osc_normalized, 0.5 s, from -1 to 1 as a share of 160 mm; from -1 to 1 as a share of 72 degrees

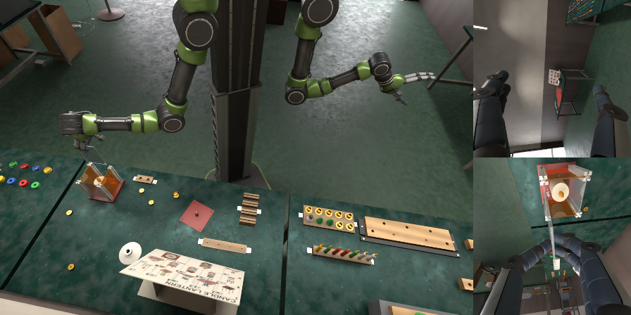R -40 -746 314, -13 -37 -92, 86 -50 8, 0, tips 0 -7 145, 12 7 147, -12 8 146. L 339 663 513, 49 86 -14, -7 -12 -99, 126, tips 0 75 145, 12 -74 147, -12 -74 147. Base. Camera 818 -401 1176, -53 24 -81, 38 92 3

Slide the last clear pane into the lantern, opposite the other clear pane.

[0.008, 0.002, -0.064, 0.000, -0.007, -0.007, 1.00, 0.000, 0.000, 0.000, 0.000, 0.000, 0.000, 0.000, 0.000, 0.000, 0.000, 0.000, 0.000, 0.000, 0.000, 0.000, -1.00, 0.000, 0.000, 0.000, 0.000, 0.000, 0.000, 0.000, 0.000, 0.000, 0.000, 0.000, 0.000]
